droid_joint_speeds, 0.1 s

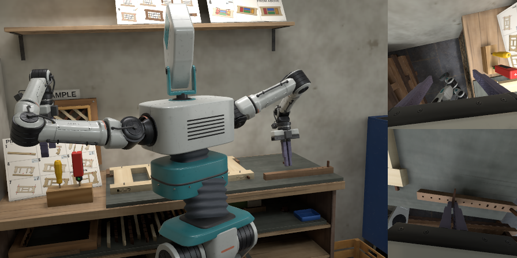R joints 45 126 -84 99 -69 71 -6, 78 -630 86, -23 10 -97, -43 -90 0, 7. L joints 150 81 -119 110 -70 115 -87, 330 419 306, 0 0 -100, 88 -47 0, 128. Torso joints 332. Base. Camera -1072 835 620, 78 -60 -19, -62 -79 -4

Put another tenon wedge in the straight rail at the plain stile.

[-0.21, -0.15, 0.52, 0.66, -0.15, -0.02, 0.93, 1.00, 0.00, -0.01, 0.00, 0.00, 0.00, -0.01, 0.00, 0.00, 0.000, 0.000, 0.000, 0.00]
